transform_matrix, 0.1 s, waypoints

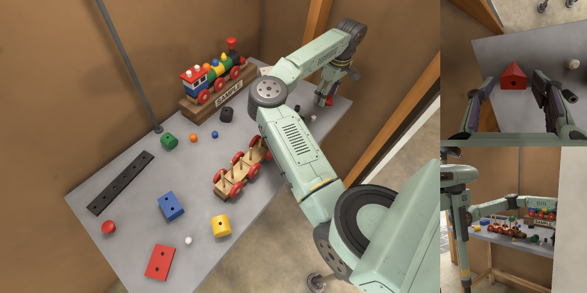R 516 -512 28, 0 0 -100, 15 99 0, 72. Base. Camera 303 227 667, 46 -38 -81, -72 -69 -9
matrix: -0.988 0.154 -0.003 0.516 0.154 0.988 0.000 -0.512 0.003 -0.001 -1.000 0.028; gripper: 0.072
base: 0.000 0.000 0.000

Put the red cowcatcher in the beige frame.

matrix: -0.990 0.138 -0.004 0.516 0.138 0.990 0.001 -0.512 0.004 0.000 -1.000 0.028; gripper: 0.038
base: 0.000 -0.001 0.000
